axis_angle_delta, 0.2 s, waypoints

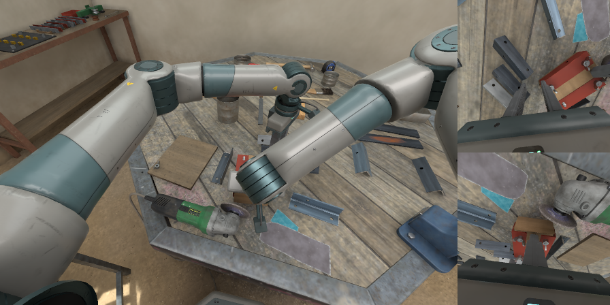R 474 12 76, 49 4 -87, -7 100 1, 0. L 634 -50 89, 0 0 -100, -90 43 0, 40. Base. Head 11 47. Camera 132 15 595, 67 14 -73, 20 -98 0

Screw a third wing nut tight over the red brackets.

right position: 0.0 0.0 -0.8; rotation: -0.58 0.74 -0.34 0.9
left position: 0.1 0.1 0.0; rotation: -0.12 -0.18 -0.98 0.6; gripper: 4.0
base: 0.0 0.0 -0.1
head: -0.1 0.0
